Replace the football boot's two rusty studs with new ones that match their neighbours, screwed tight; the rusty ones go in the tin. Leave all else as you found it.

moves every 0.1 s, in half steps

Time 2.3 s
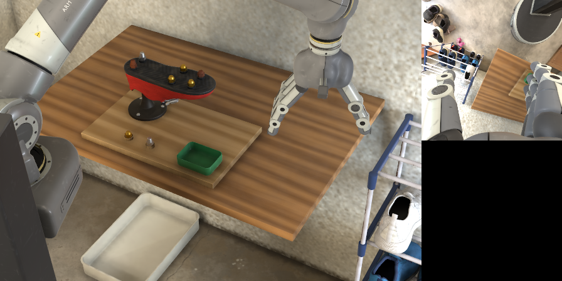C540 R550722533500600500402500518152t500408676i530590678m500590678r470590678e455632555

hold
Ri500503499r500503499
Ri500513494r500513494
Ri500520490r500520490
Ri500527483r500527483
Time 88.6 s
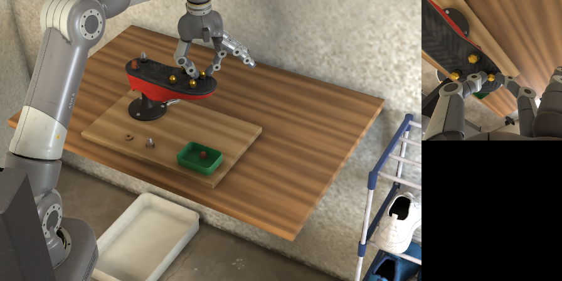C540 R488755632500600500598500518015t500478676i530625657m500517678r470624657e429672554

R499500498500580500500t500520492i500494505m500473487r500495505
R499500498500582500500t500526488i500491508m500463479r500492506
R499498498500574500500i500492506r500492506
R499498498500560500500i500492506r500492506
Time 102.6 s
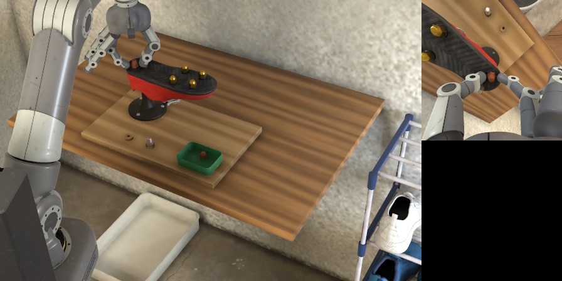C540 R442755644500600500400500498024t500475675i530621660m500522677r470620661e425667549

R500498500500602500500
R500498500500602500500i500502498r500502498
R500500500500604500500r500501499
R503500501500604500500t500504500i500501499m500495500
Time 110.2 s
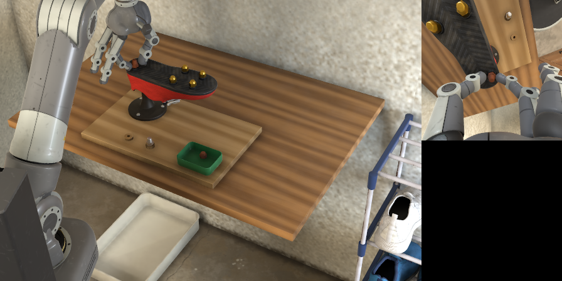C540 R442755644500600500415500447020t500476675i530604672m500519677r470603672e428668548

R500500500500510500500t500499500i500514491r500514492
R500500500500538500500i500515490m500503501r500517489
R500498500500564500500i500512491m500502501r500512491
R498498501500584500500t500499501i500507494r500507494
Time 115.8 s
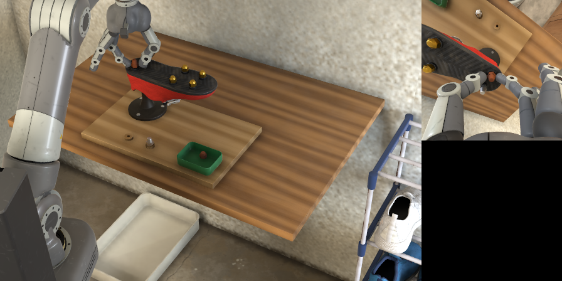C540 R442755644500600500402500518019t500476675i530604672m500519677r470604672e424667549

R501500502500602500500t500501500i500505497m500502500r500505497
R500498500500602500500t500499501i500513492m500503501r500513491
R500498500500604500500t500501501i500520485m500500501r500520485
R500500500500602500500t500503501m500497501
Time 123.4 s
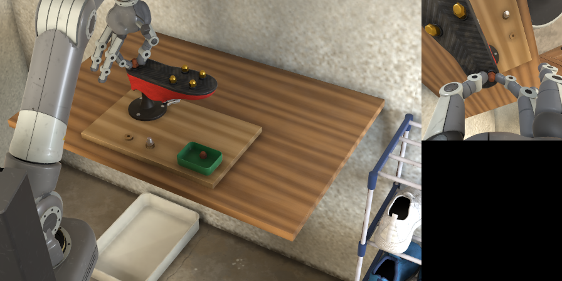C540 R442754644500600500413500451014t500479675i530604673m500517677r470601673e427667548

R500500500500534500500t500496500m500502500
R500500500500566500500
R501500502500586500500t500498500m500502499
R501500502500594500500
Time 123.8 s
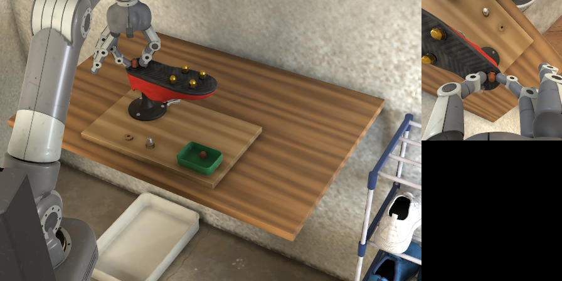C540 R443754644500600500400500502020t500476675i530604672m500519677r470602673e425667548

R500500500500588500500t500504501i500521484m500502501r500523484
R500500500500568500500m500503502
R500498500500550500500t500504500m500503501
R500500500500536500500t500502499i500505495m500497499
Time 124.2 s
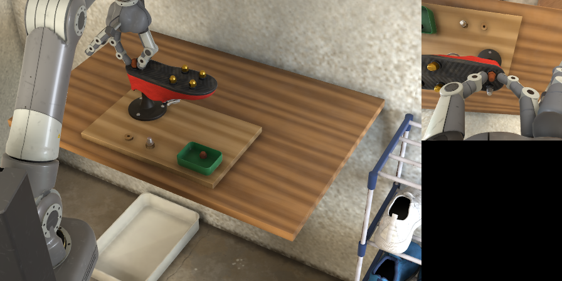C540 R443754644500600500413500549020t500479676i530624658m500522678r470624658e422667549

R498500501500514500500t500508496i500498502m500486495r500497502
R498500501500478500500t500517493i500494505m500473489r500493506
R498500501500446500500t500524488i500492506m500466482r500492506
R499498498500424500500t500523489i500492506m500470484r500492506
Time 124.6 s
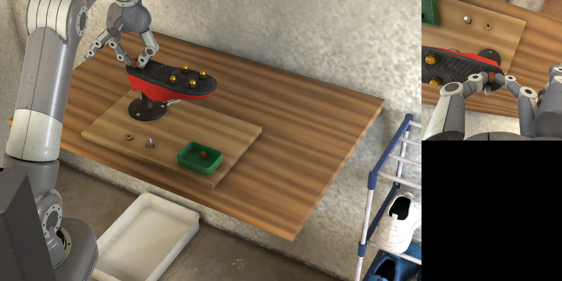C540 R443755644500600500404500528010t500482675i530617663m500515676r470617663e423667549

R499498498500412500500t500523490i500492506m500470485r500492506
R499498498500408500500t500521491i500492505m500471486r500492505
R499498498500414500500t500513495i500497502m500482492r500497502
R499498498500428500500t500502499i500504497m500496499r500503497
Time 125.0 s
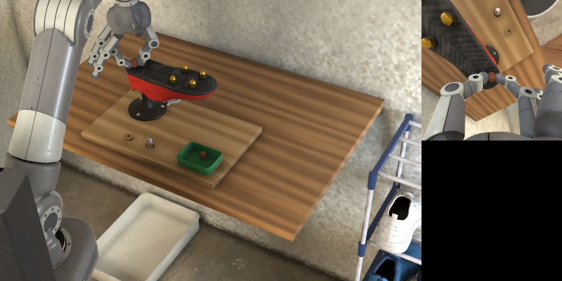C540 R442754644500600500408500462011t500482675i530610668m500515676r470609668e426667548

R502498499500448500500t500499500i500506496m500501500r500506496
R502500499500476500500t500498500m500502500
Rt500497499m500502499
hold
hold
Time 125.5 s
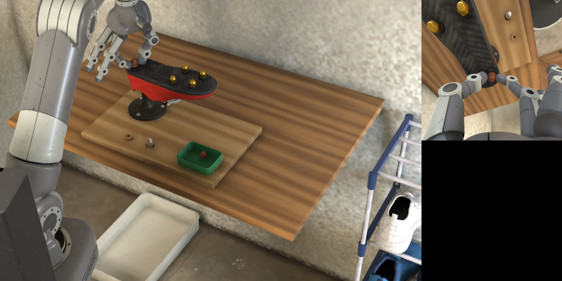C540 R443754644500600500415500447017t500478674i530615664m500519676r470615664e427667548

R500500500500528500500
R500500500500560500500
R498498501500580500500
R500498500500592500500t500499501i500502498m500500501r500502499
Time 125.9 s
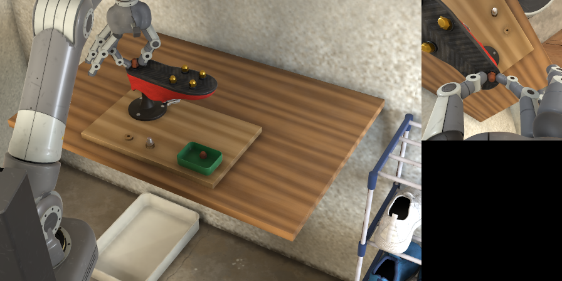C540 R443754644500600500401500483018t500478674i530615664m500519676r470615664e425667548

R500500500500600500500
R500500500500602500500i500503498m500501501r500503498
R501500502500602500500i500504497m500501501r500503497
R501498502500604500500t500499501i500507494m500502501r500507494
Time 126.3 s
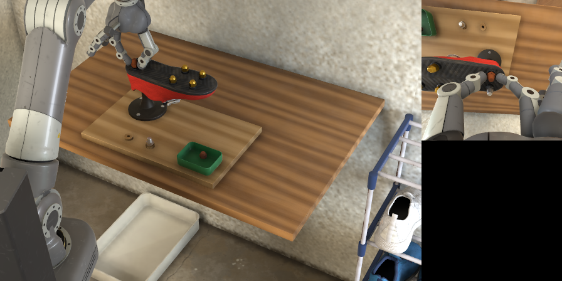C540 R443754644500600500418500557020t500477675i530619661m500520677r470618662e421667549

R500500500500604500500t500503501i500506495m500497501
R500500500500602500500
R502500499500594500500t500501500m500496500
R500500500500580500500t500501500m500499500
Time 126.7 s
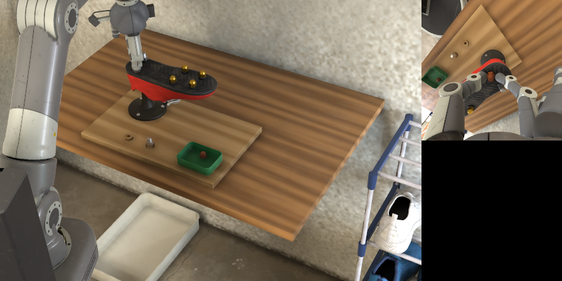C540 R443754644500600500482500598017t500477676i530625656m500517678r470624657e418667551

R498500501500538500500t500507497i500498502m500491496r500498502
R500500500500480500500t500516494i500495504m500478490r500493506
R500500500500434500500t500524489i500493506m500467482
R500498500500410500500t500525488i500492506m500467481r500492506
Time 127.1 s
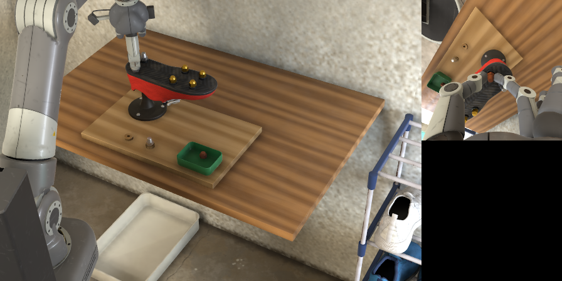C540 R443754644500600500476500597010t500480675i530620660m500513676r470619662e418667551

R500498500500398500500t500525488i500492506m500466481r500492506
R500498500500396500500i500492506m500467482r500492506
R500498500500396500500i500492505r500492505
R500498500500398500500i500492505r500492505
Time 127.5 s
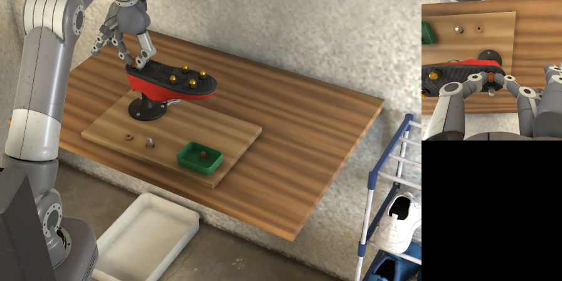C540 R442754644500600500414500551010t500480675i530611667m500514676r470610669e422667549

R502498499500398500500t500524489i500492505r500492505
R502498499500400500500i500492504r500492505
R502498499500404500500i500492504
R502498499500416500500i500493504
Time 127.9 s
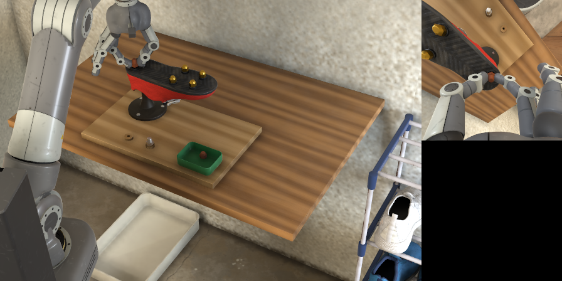C540 R442754644500600500403500477010t500481675i530601673m500514676r470600674e426667548

R502498499500432500500
R502498499499460498500t500523490i500496502
hold
hold
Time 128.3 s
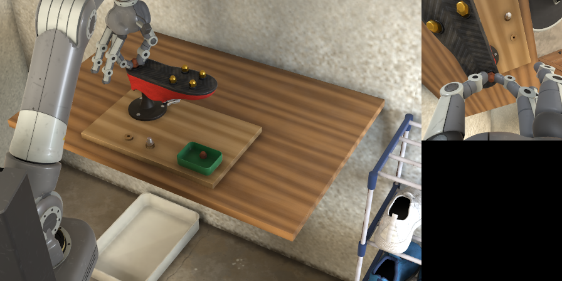C540 R442754644500600500416500446010t500481675i530595676m500514676r470599675e427667548

R503492501t500522490m500468483
R503488501
R502488499t500521490m500468483
Rt500520491m500469484
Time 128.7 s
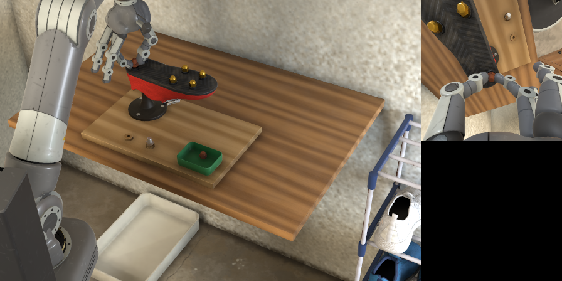C540 R442754644500600499415500447010t500481675i530595676m500514677r470599675e427667548

hold
Rm500470484
R500492500t500518492m500470484
R500498500m500471485
R500504500t500513495m500478490
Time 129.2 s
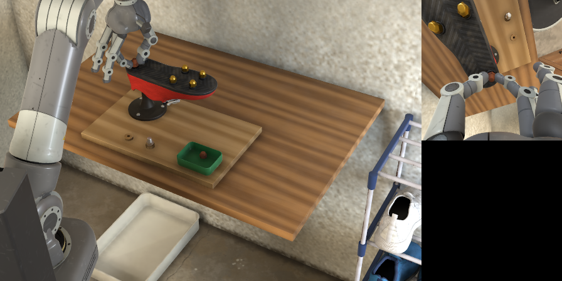C540 R442754644500600500415500447010t500482675i530595676m500515677r470599675e427667548

Rt500504498m500492497
Rt500499500m500501500
Rt500498500m500502500
Rt500497500m500503500
Rt500496500m500503500
R500502500t500495500i500514493m500505500r500512492
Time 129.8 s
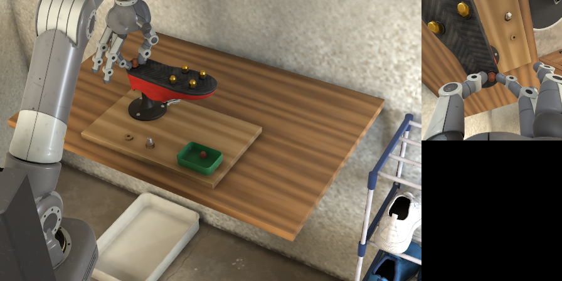C540 R443754644500600500415500447018t500478675i530595676m500519678r470599675e427667548

Rt500497500i500517491r500519488
Ri500517490r500519487
Ri500516489r500513490
R500500500501504502500i500513490
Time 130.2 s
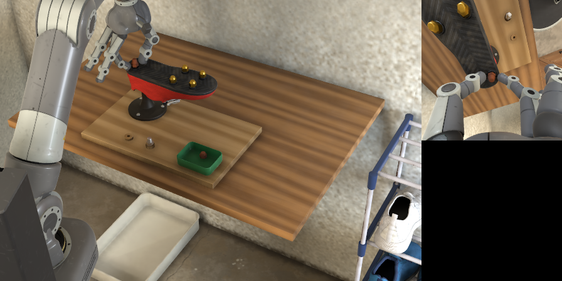C540 R443754644500600500415500447024t500475675i530615665m500523678r470618663e427667548

R500500500500528500500i500509493r500505496
R500500500500558500500r500505496
R498500501500580500500i500502498r500505496
R500500500500592500500
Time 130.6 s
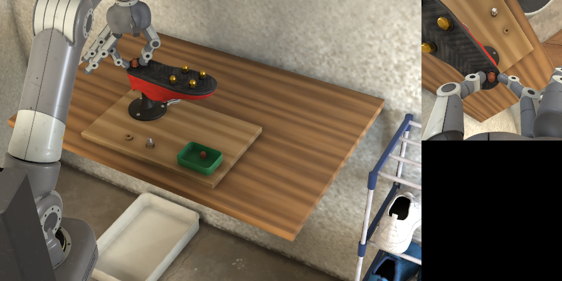C540 R442754644500600500403500475024t500475675i530624657m500523678r470623659e425667549

R500498500500598500500i500501499
R500498500500602500500i500504496
R500500500500602500500
R501500502500602500500i500502498
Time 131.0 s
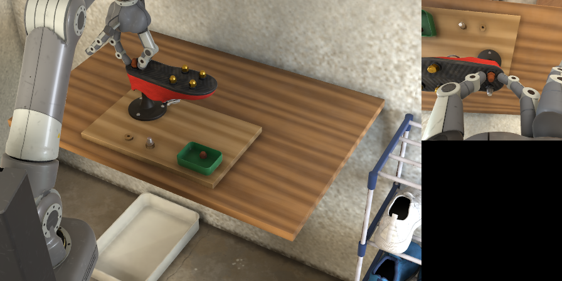C540 R442754644500600500413500549024t500475675i530622659m500523678r470625657e421667550

R500500500500602500500t500504500i500502498m500495500
R502500499500602500500
R502500499500594500500m500495500
R500500500500580500500t500499500m500495500
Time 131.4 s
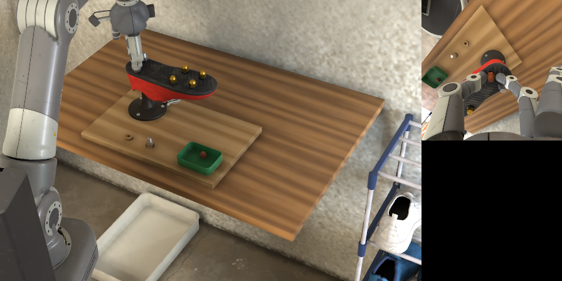C540 R443754644500600500482500598017t500478675i530621660m500518678r470625657e418667551

Rt500499500m500499500
R500498500500482500500t500506498i500502498m500491496r500497503
R500498500500434500500t500517494i500499501m500477489r500494505
R500500500500408500500t500525489i500495504m500465481r500493506
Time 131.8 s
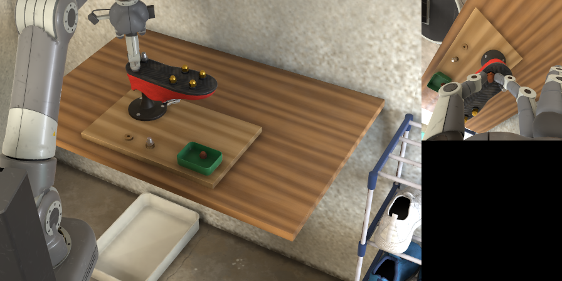C540 R443754645500600500476500597011t500480675i530620661m500514677r470622659e418667551

R499500498500400500500t500524489i500493506m500465481r500492506
R499500498500398500500t500524489i500492506r500492506
R500500500500396500500i500492506r500492506
R500500500500396500500i500493504r500492505
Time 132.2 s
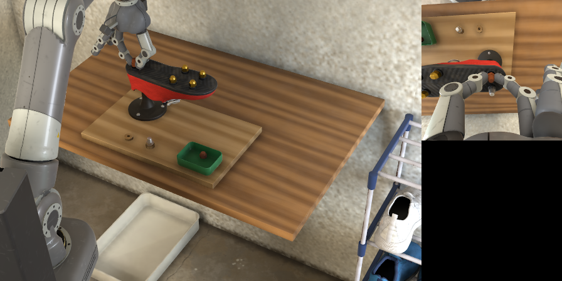C540 R442754644500600500414500551010t500481674i530612668m500514677r470613667e422667550

R500500500500398500500i500496503r500492505
R500498500500400500500i500497502r500492505
R500498500500404500500t500523490i500496502r500492505
R502500499500416500500i500499500r500494503
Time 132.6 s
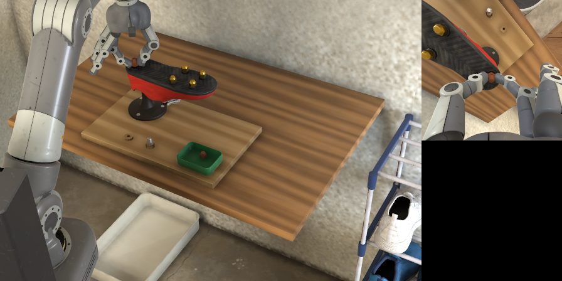C540 R442754644500600500403500477010t500481674i530606672m500514677r470603673e426667548

R502500499500432500500t500522490i500499501
R500500500500462500500i500496502r500498501
R500500500500488500500i500496502m500466481r500497501
Rt500521490i500502499
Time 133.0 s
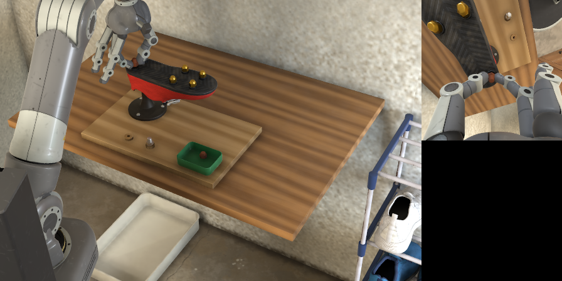C540 R442754644500600500416500446010t500481674i530600675m500514677r470598675e427667548

hold
Rm500466482r500498501
R500494500
R500490500
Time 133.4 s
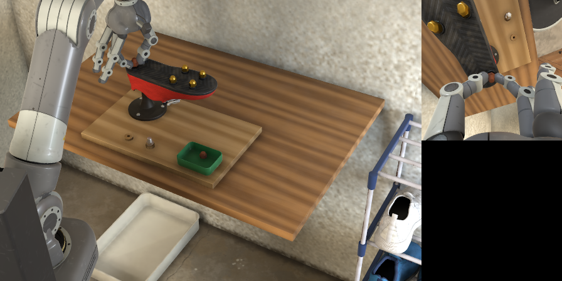C540 R442754644500600500415500447010t500481674i530605672m500514677r470595676e427667548

R500492500
hold
hold
R500486500
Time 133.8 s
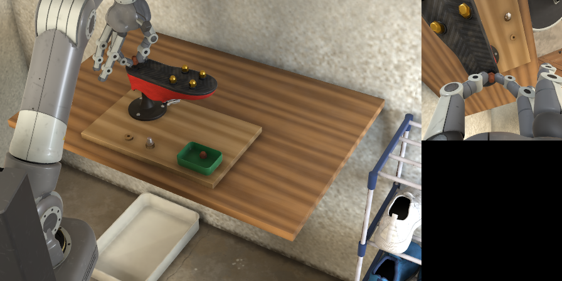C540 R443753644500600500415500447010t500481674i530606672m500514677r470595677e427667548

R501472497
R505472490500502500500
R514482480500506500500
R530492458500512500500
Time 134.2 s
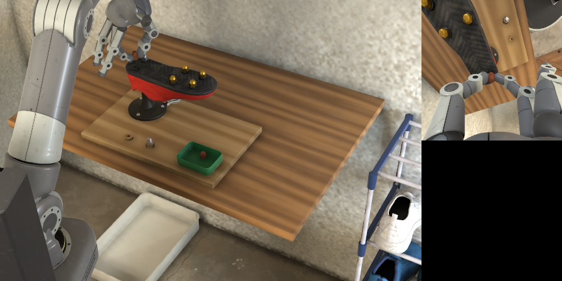C540 R443748643500600500415500448010t500481674i530606672m500514677r470595677e427665545

R544498438500520500500
R554498424500530500500
R557500419500536500500
R553500422498538501500
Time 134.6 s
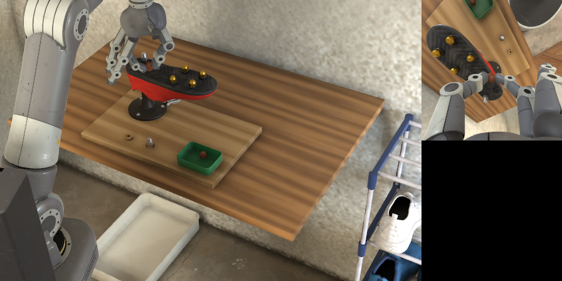C540 R455748626500600501405501468010t500481674i530606672m500514677r470595677e426659534

R551502427498538501500
R547510435500536500500
R542518439500536500500
R541528441498536501500
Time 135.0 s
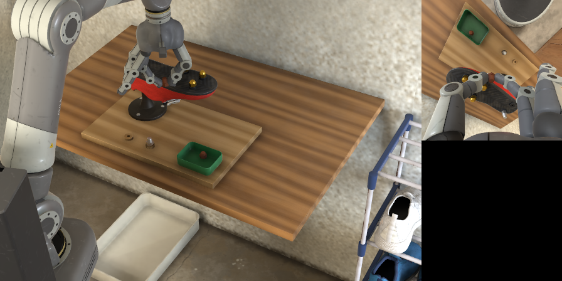C540 R466750611500600501400500496010t500481674i530606672m500514677r470595677e424655525

R542540443498538501500
R543550441500542500500
R543556436500542500500
R542554439500536500500
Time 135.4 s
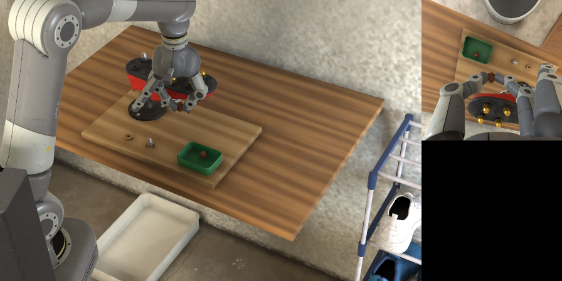C540 R475760598500600500404500527010t500481674i530606672m500514677r470595677e425654521

R537550447500532500500
R529548456499526498500
R522550467499520498500
R514554480500514500500
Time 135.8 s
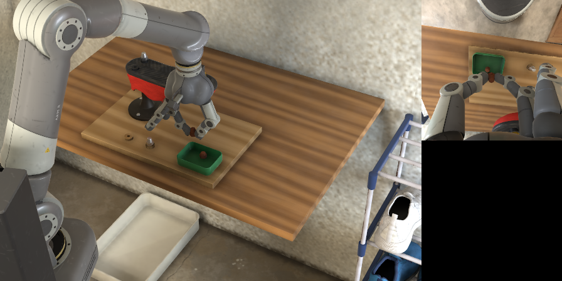C540 R482772588500600500411500547010t500481674i530606672m500514677r470595677e427655521

R507556489500510500500
R502548495
R499536498500502500500e520508508
R500516500
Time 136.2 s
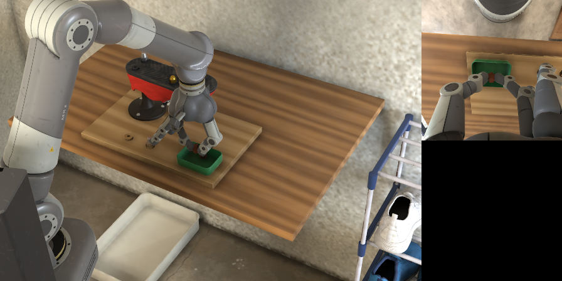C540 R483782587500600500414500551010t500481674i530606672m500514677r470595677e432657524

R500504500
hold
hold
R500514500
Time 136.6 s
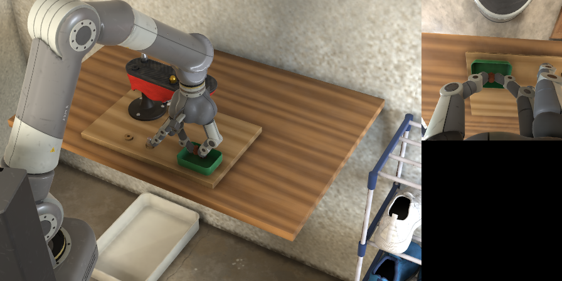C540 R483783587500600500414500551010t500481674i530606672m500514677r470595677e432657524

R500526500
R500530500
R500526500t500516493m500474487
R499514498t500505498i500501500m500491497
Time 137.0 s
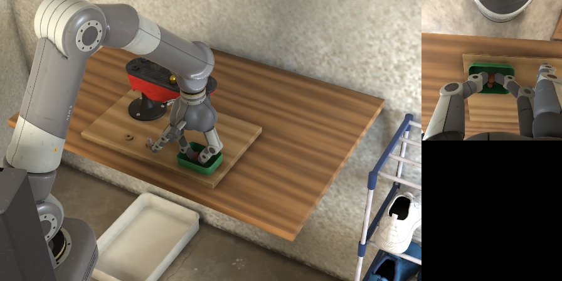C540 R483789587500600500414500551010t500481674i530606672m500515677r470595677e435659526

R500504500t500499500m500501500
Rt500498500m500502500
Rt500497500i500500501m500502500
Rt500496500i500500501m500503500
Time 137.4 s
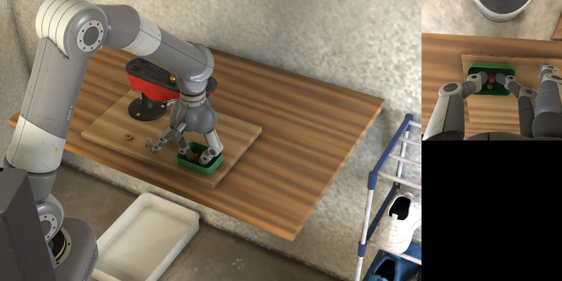C540 R483790587500600500414500551016t500479675i530607671m500517678r470595677e435659526

Rt500494500i500508494m500507500r500515492
Rt500496501i500508495m500506500r500519489
Ri500515489r500519489
Ri500511491r500516489
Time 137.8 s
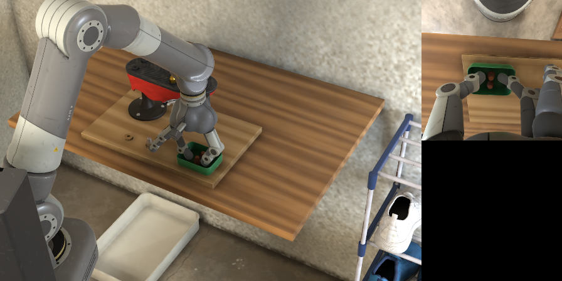C540 R483789587500600500414500551026t500474675i530612667m500523678r470609669e435659526

Ri500509493r500511491
Ri500505496r500507494
Ri500505496
Rr500502498
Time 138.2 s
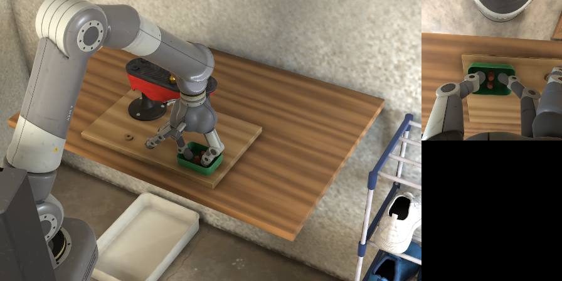C540 R483789587500600500414500551027t500474676i530623659m500524678r470624658e435659526

Rr500501499
Ri500501499
R500494500
R500480500
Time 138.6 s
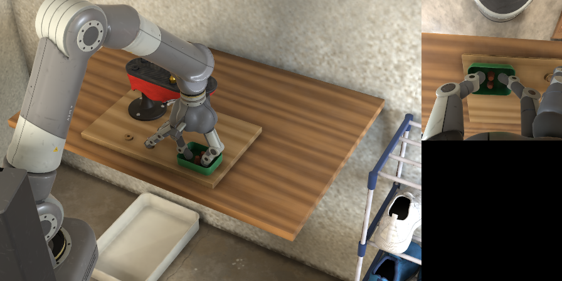C540 R483789587500600500414500551027t500474676i530624657m500524678r470625657e434659526

R498466501
R496462501
R489468506
R474480517
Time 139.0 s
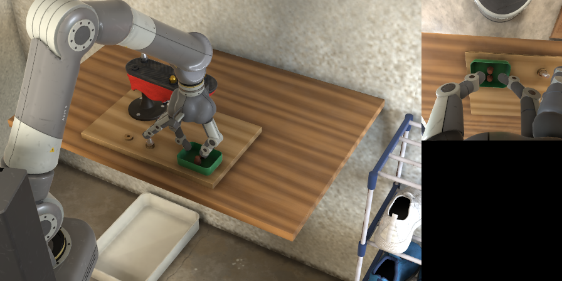C540 R482782587500600501414500551027t500474676i530625657m500524678r470625657e431656523

R457492530
R440500542
R430502548
R425502552
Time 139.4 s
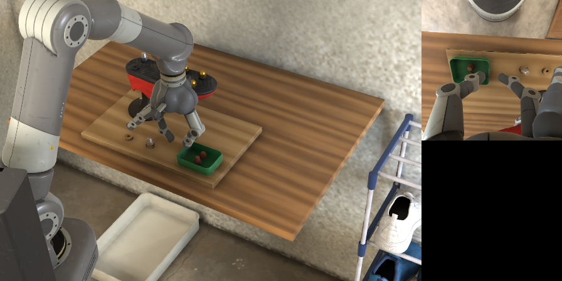C540 R470781596500600500414500551027t500474676i530625657m500524678r470625657e427656525

R425502552
R433502545
R447502535
R462502526
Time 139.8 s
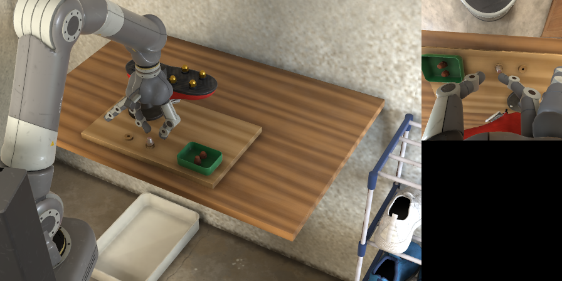C540 R455781605500600500414500551027t500474676i530625657m500524678r470625657e424657529

R476502517500500500500
hold
hold
hold
